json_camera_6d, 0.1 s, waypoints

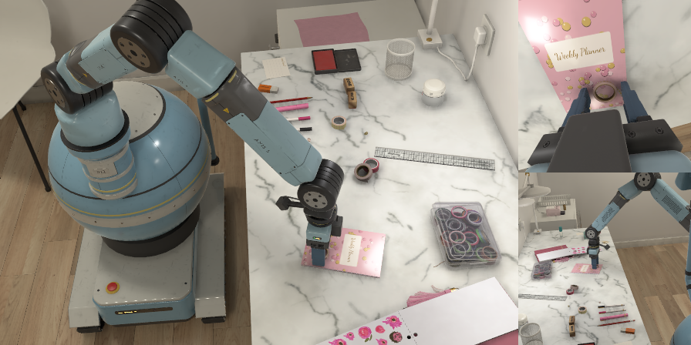R 142 178 1369, 8 68 73, -23 72 -65, 54. Camera 1146, -8 -68 -73
{"arm": {"position": [0.142, 0.178, 1.369], "rotation": [0.970, 0.120, -0.212, -0.232, 0.722, -0.651], "gripper": 0.054}}

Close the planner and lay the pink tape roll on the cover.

{"arm": {"position": [0.125, 0.126, 1.318], "rotation": [0.969, 0.118, -0.215, -0.233, 0.720, -0.654], "gripper": 0.092}}
